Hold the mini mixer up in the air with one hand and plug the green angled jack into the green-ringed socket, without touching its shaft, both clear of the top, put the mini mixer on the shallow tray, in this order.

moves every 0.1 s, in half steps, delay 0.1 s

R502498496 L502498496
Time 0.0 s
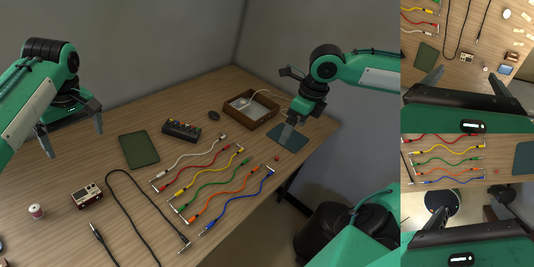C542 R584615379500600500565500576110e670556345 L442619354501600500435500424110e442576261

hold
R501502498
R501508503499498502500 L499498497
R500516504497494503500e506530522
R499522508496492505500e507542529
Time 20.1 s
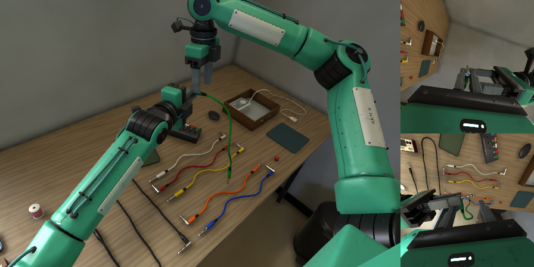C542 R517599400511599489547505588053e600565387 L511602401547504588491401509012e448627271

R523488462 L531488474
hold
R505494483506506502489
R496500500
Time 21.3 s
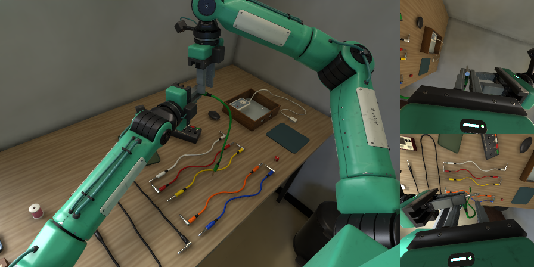C542 R519597397511599490550504586038e602565387 L515601399549503587492401508012e448627272

hold
hold
hold
hold
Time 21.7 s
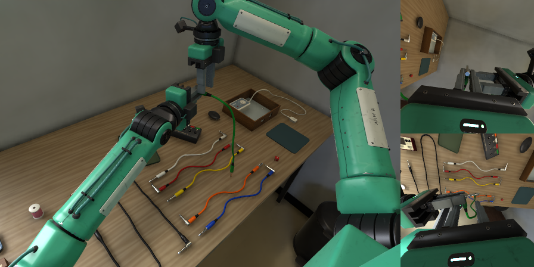C542 R519597397511599490550504586038e602565387 L515601399549503587492401508012e448627272

hold
hold
hold
hold
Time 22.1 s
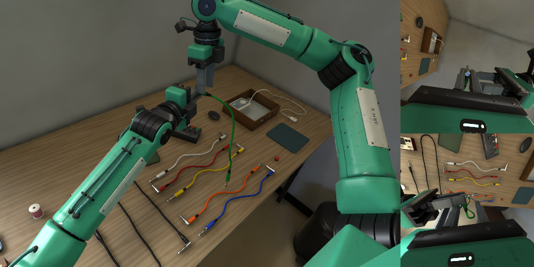C542 R519597397511599490550504586038e602565387 L515601399549503587492401508012e448627272

hold
hold
hold
hold
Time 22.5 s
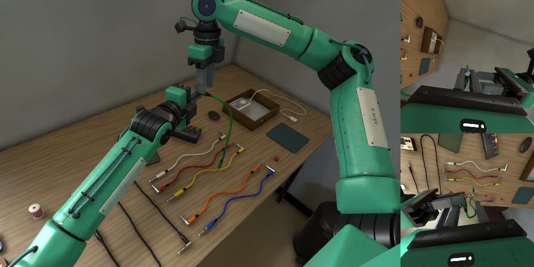C542 R519597397511599490550504586038e602565387 L515601399549503587492401508012e448627272

hold
hold
hold
hold
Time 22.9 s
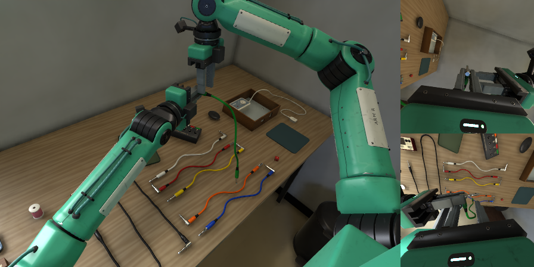C542 R519597397511599490550504586038e602565387 L515601399549503587492401508012e448627272

hold
hold
hold
hold
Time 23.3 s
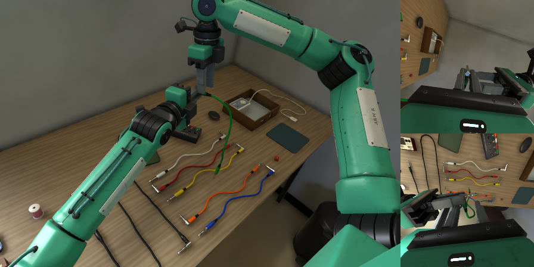C542 R519597397511599490550504586038e602565387 L515601399549503587492401508012e448627272

hold
hold
hold
hold
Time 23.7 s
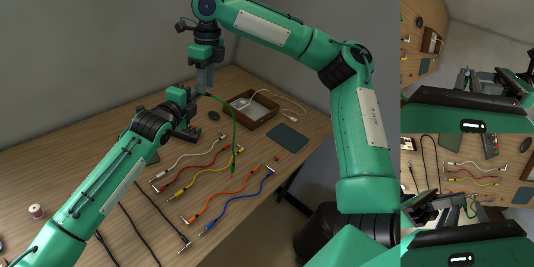C542 R519597397511599490550504586038e602565387 L515601399549503587492401508012e448627272

hold
hold
hold
hold
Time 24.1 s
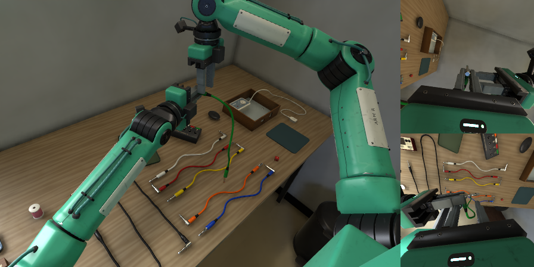C542 R519597397511599490550504586038e602565387 L515601399549503587492401508012e448627272

hold
hold
hold
hold
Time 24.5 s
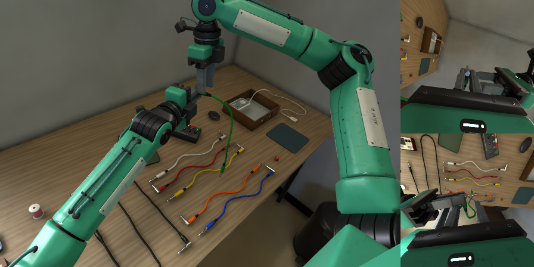C542 R519597397511599490550504586038e602565387 L515601399549503587492401508012e448627272

hold
hold
hold
hold
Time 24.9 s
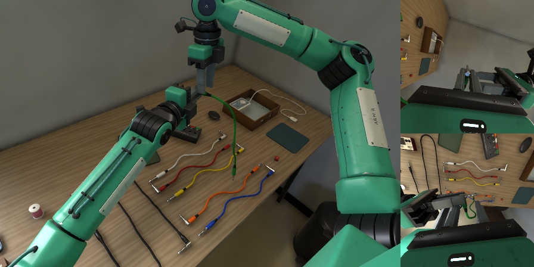C542 R519597397511599490550504586038e602565387 L515601399549503587492401508012e448627272

hold
hold
hold
hold
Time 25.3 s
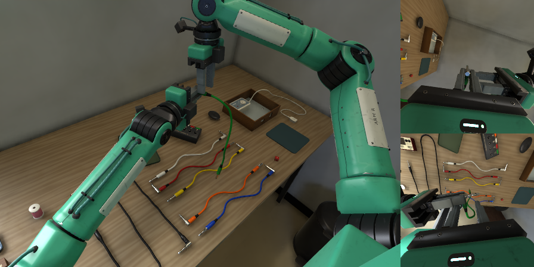C542 R519597397511599490550504586038e602565387 L515601399549503587492401508012e448627272

hold
hold
hold
hold
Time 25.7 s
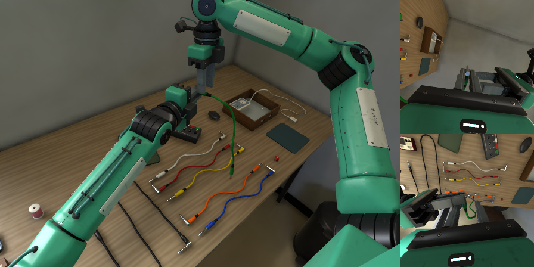C542 R519597397511599490550504586038e602565387 L515601399549503587492401508012e448627272

hold
hold
hold
hold
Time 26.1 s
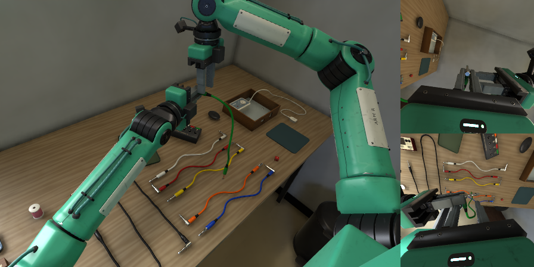C542 R519597397511599490550504586038e602565387 L515601399549503587492401508012e448627272

hold
hold
hold
hold
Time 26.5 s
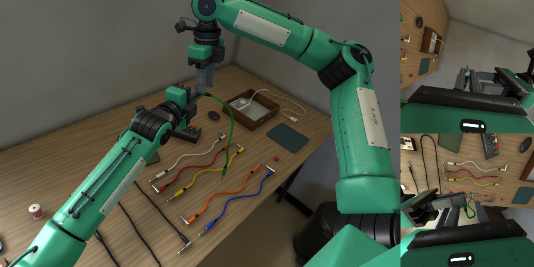C542 R519597397511599490550504586038e602565387 L515601399549503587492401508012e448627272

hold
hold
hold
hold
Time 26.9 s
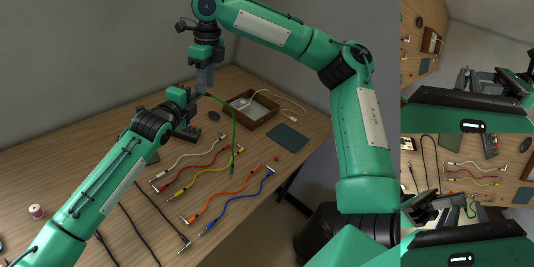C542 R519597397511599490550504586038e602565387 L515601399549503587492401508012e448627272

hold
hold
hold
hold
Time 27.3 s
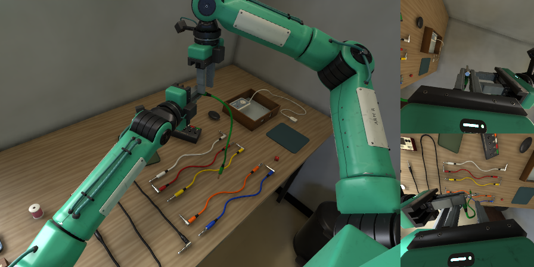C542 R519597397511599490550504586038e602565387 L515601399549503587492401508012e448627272

hold
hold
hold
hold
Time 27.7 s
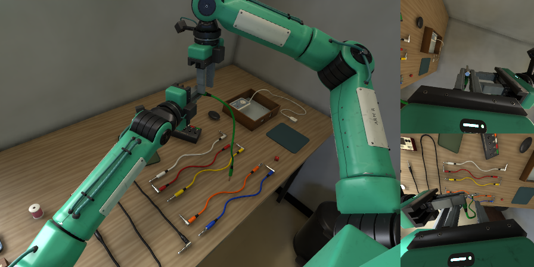C542 R519597397511599490550504586038e602565387 L515601399549503587492401508012e448627272

hold
hold
hold
hold
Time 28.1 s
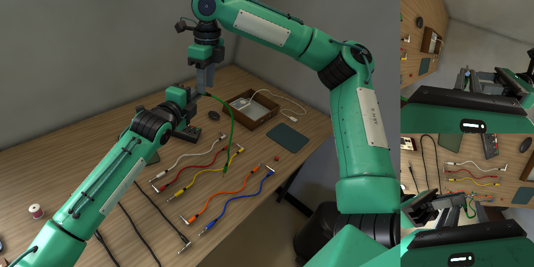C542 R519597397511599490550504586038e602565387 L515601399549503587492401508012e448627272

hold
hold
hold
hold
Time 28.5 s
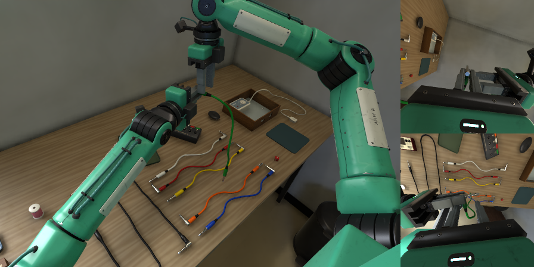C542 R519597397511599490550504586038e602565387 L515601399549503587492401508012e448627272

hold
hold
hold
hold
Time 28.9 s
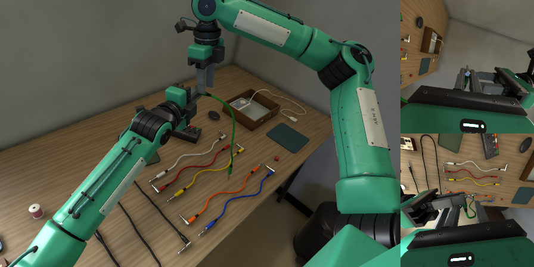C542 R519597397511599490550504586038e602565387 L515601399549503587492401508012e448627272

hold
hold
hold
hold
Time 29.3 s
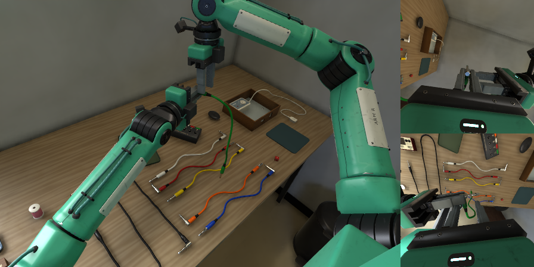C542 R519597397511599490550504586038e602565387 L515601399549503587492401508012e448627272

hold
hold
hold
hold
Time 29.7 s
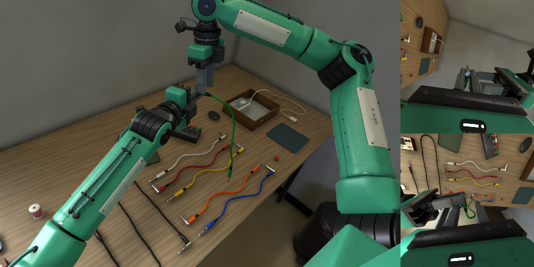C542 R519597397511599490550504586038e602565387 L515601399549503587492401508012e448627272

hold
hold
hold
hold
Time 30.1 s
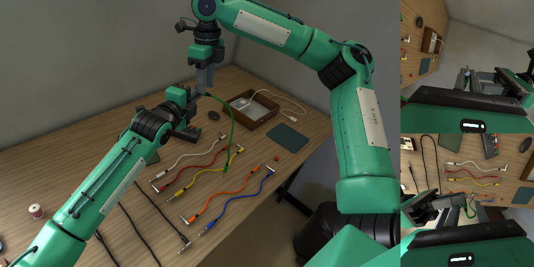C542 R519597397511599490550504586038e602565387 L515601399549503587492401508012e448627272

hold
hold
hold
hold
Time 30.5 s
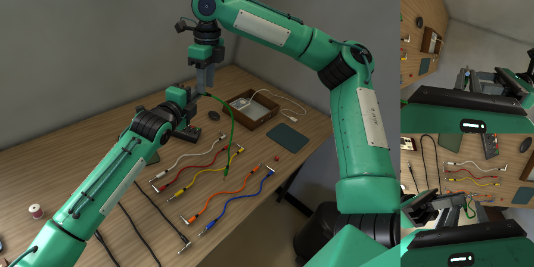C542 R519597397511599490550504586038e602565387 L515601399549503587492401508012e448627272

hold
hold
hold
hold
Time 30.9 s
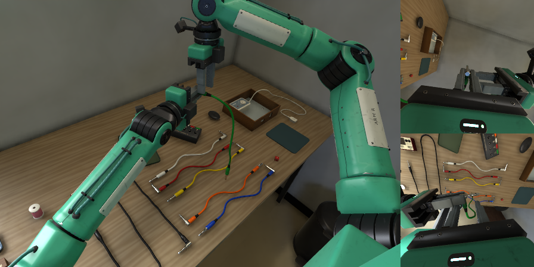C542 R519597397511599490550504586038e602565387 L515601399549503587492401508012e448627272

hold
hold
hold
hold
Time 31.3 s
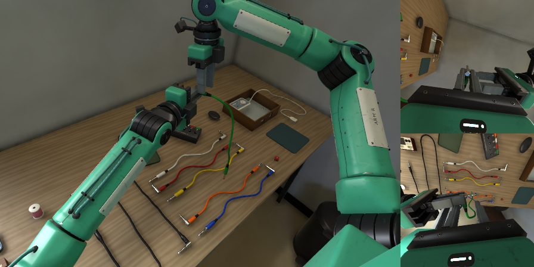C542 R519597397511599490550504586038e602565387 L515601399549503587492401508012e448627272

hold
hold
hold
hold
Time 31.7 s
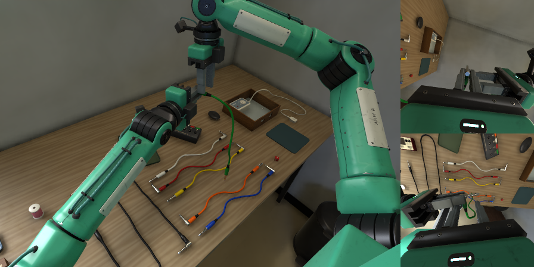C542 R519597397511599490550504586038e602565387 L515601399549503587492401508012e448627272

hold
hold
hold
hold
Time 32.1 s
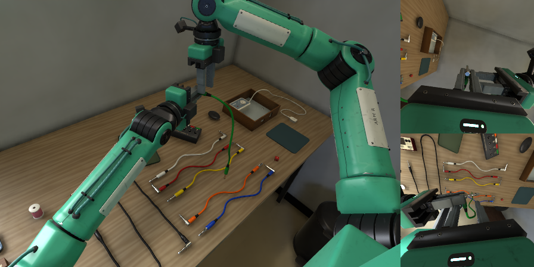C542 R519597397511599490550504586038e602565387 L515601399549503587492401508012e448627272

hold
hold
hold
hold
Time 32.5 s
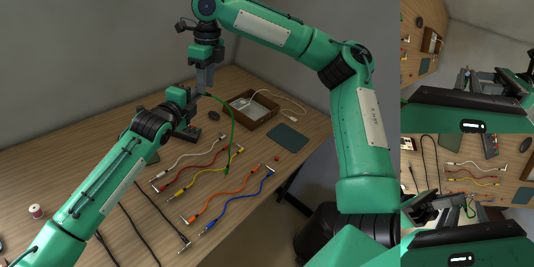C542 R519597397511599490550504586038e602565387 L515601399549503587492401508012e448627272

hold
hold
hold
hold
hold
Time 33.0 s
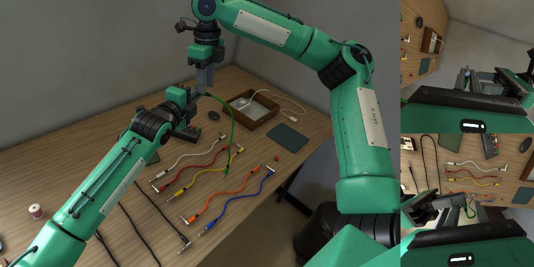C542 R519597397511599490550504586038e602565387 L515601399549503587492401508012e448627272

hold
hold
hold
hold
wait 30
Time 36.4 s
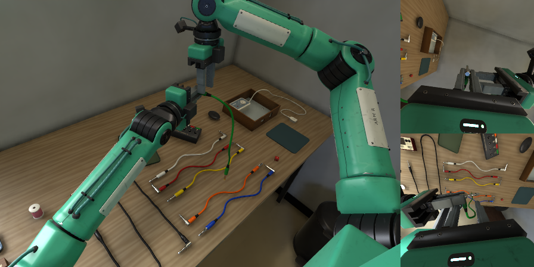C542 R519597397511599490550504586038e602565387 L515601399549503587492401508012e448627272

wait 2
R502492496501500503511
R507484494503498503500
R512474492504498506500e513490495
R514466493503498508500
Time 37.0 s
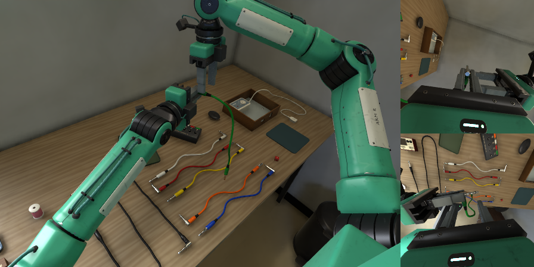C542 R520596396509599491550504587049e603565387 L515601399549503587492401508012e448627272

R517466505505498509500
R523474523507496509500 L502496496502500501500
R533486551508496512500 L498494495504498506500
R540498575507496514508e540522504 L497490492507494514500
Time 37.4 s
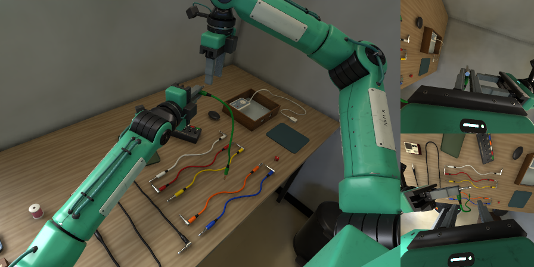C542 R524590400502600495547504588049e609564386 L515600399549502587493400507012e448627272

R539508583506496516500e537526505 L493480486516488528500
R531516582509496515511e530528506 L487472479523482542500
R506540568509496515500e518532510 L480466474525478554500
R484564554509496515512e508536512 L479462474526474563500
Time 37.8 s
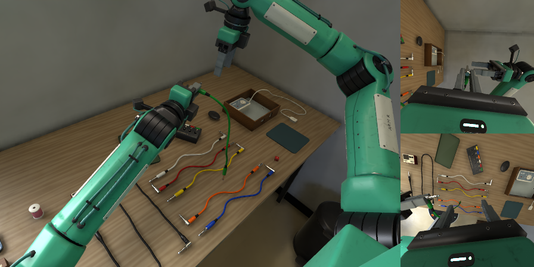C542 R531593419490599500544504590068e617569387 L512596396539503592519402495012e447628271

R467580543509496515500e498536514 L479460474522474566500
R458590539509496515511e494538515 L479458472522474568500
R456592533509496515500e489538515 L480460470517474568500
R453594535509496515504e486536514 L478460469514474571500
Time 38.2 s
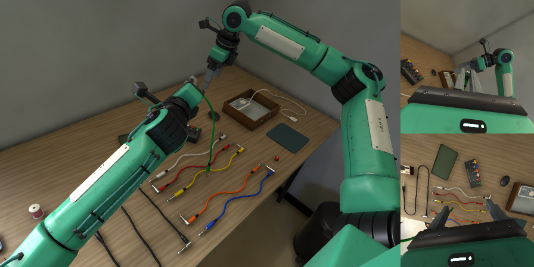C542 R524611429479598505541504591091e619577390 L508588391519502598566426489012e444622269

R453594535509496515500e484536513 L479462472509474571500
R453592535509496515500e479538513 L479466472506474570500
R453594535508496516500e477540514 L478472469501472570500
R453594535508496516500e473538513 L478484469497472570500
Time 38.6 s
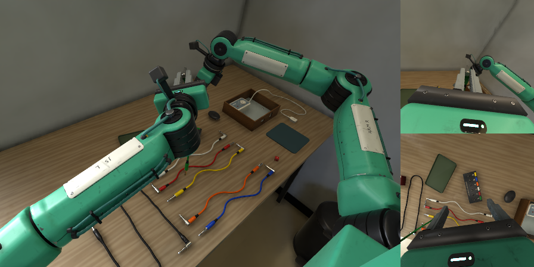C542 R513632437469594510538503593095e616585393 L503581385498501600596471502012e440605266

R453594535509496515500 L480496470492472570500
R454592533509496515500 L478506469490472570500
R456588532509498515500 L479512467486472570500
R461584527508498512500e465538507 L479516467482472568500
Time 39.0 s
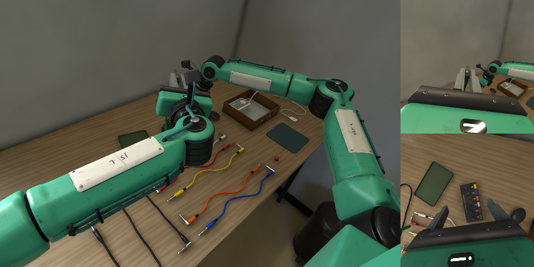C542 R503653445458590514535501594095e610593395 L498581379477500597594525523012e441585264

R471572518507498509500e467532506 L481514468479472567500
R481558509504498506500e474532504 L481514468476472563500
R492544503e484526502 L481516468471472564500
R498528499501500503500e491514501 L481514468470472561500
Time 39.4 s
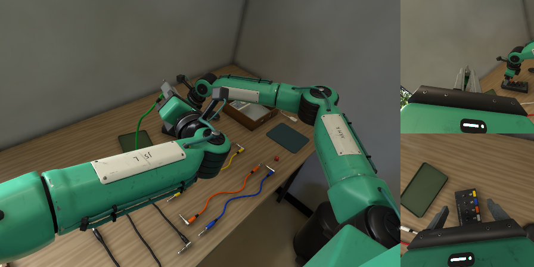C542 R498668450453587516533500594095e604601396 L494585372457500590563571530012e448568262

R500512496 L485512470471474555500
R498502495 L486510472472478547500
L489508480478484532500
L493504486486490518500
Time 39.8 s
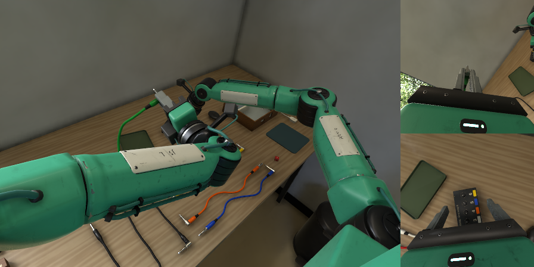C542 R498671450453586517533500594095e603602396 L490588367442499581525595519012e457555263

hold
hold
L502498496500500500500
hold
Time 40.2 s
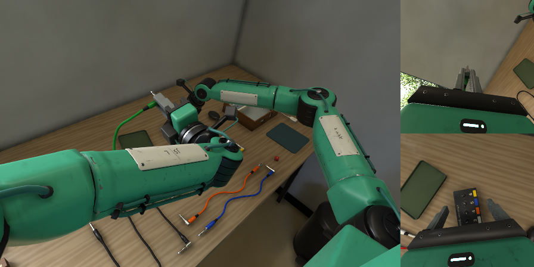C542 R498671450453586517533500594095e603602396 L489589366439499580520597516012e460553263

hold
hold
hold
hold
